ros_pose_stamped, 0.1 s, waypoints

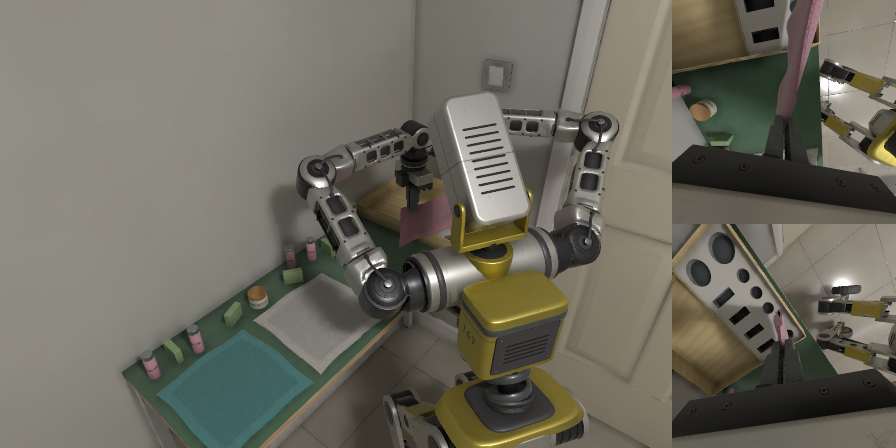R 411 -166 192, 0 0 -100, -99 -16 0, 5. L 382 11 192, 0 0 -100, -99 -16 0, 5. Base. Camera -629 476 886, 81 -20 -56, -28 -96 -6
right_pose: {position: {x: 0.4109, y: -0.1662, z: 0.1919}, orientation: {x: 0.760, y: -0.650, z: 0.000, w: 0.001}}
right_gripper: {position: 0.0047}
left_pose: {position: {x: 0.3817, y: 0.0111, z: 0.1919}, orientation: {x: -0.761, y: 0.649, z: -0.002, w: 0.001}}
left_gripper: {position: 0.0046}
base: {forward: 0.0000, left: 0.0000, turn_left: 0.000}

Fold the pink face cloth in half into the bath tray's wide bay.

right_pose: {position: {x: 0.4110, y: -0.1672, z: 0.1921}, orientation: {x: 0.761, y: -0.649, z: -0.001, w: 0.000}}
right_gripper: {position: 0.0000}
left_pose: {position: {x: 0.3816, y: 0.0100, z: 0.1919}, orientation: {x: -0.761, y: 0.649, z: 0.001, w: 0.000}}
left_gripper: {position: 0.0000}
base: {forward: 0.0000, left: 0.0000, turn_left: -0.002}
